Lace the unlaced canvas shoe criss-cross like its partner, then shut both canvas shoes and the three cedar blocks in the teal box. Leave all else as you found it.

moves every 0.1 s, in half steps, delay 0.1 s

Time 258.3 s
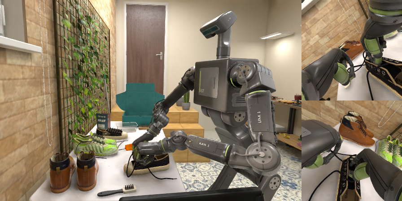C508 R484602465501597474400500496005t516532624i516561625m506544575r490540567l479539560e514556556 L484595448454588514588547494000t516463607i520449609m507455566r490458559l479460553e587562390

hold
hold
Rt499500500
L501500503
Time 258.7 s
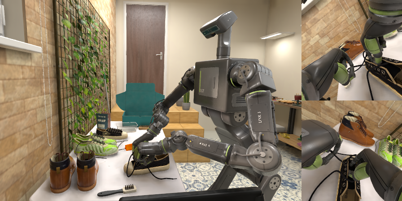C508 R484602465501597474400500496005t515532624i515561625m506544575r490540567l479539560e514556556 L484595448454588514588547494000t516463607i520449609m507455566r490458559l479460553e587562390

L502502505
L502502507
L501502509
L501504509
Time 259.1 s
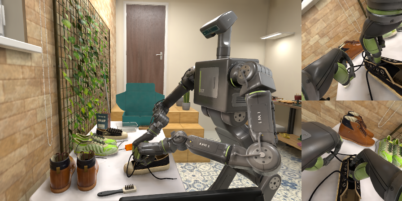C508 R485602465501597474400500496005t515532624i515561625m506544575r490540567l479539560e514556556 L484595448454588514588547494000t516463607i520449609m507455566r490458559l479460553e587563391

L501504509
L499506508509504499500
L496512505523510495500
L494514500530512493500
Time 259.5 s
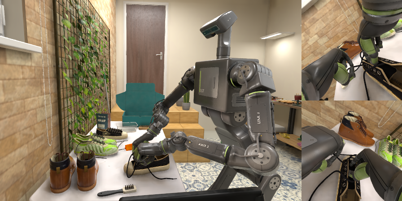C508 R485602465501597474400500496005t514532624i515561625m506544575r490540567l479539560e514556556 L484597450455588517588547494000t516463607i520449609m507455566r490458559l479460553e587564392

L494514500532514492500
Rt501500500 L496514505527510494500
L499510515518506498500
L505510523511502498500
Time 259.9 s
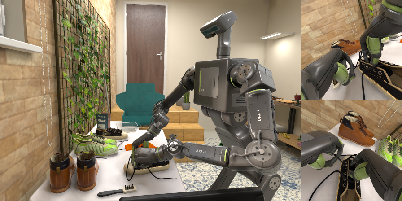C508 R484602465501597474400500496005t514532624i515561625m506544575r490540567l479539560e514556556 L482600452462584539590543495000t516462607i520449609m507455566r490458559l479460553e584560387

L504510525509500499500
L504512525509502499500
L505514523509502499500
L502510518506500500500
